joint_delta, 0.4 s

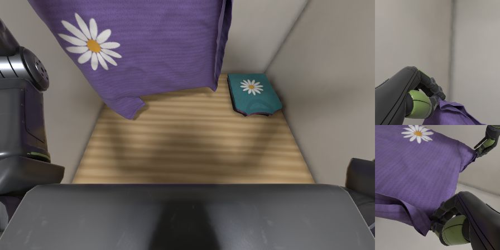R joints 120 44 -73 99 89 -56 -44, 536 -99 644, 91 0 -42, 2 100 3, 0, tips 17 47 121, 23 60 126, 3 54 124, -12 51 122, -27 53 109. L joints 91 30 -17 103 4 -98 56, 534 336 747, 91 0 -41, -30 -68 -67, 0, tips 11 -56 117, 23 -54 124, 2 -61 127, -13 -52 122, -28 -53 109. Torso joints 473. Base. Head 0 60. Camera 92 1 644, 50 0 -87, 0 -100 0

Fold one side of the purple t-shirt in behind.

R500500500500500501499500t504533478i497473487m501492496r500500500l500500500 L504498496496496494500500t509478485i497520489m503517491r500501500 B502499507 E499500
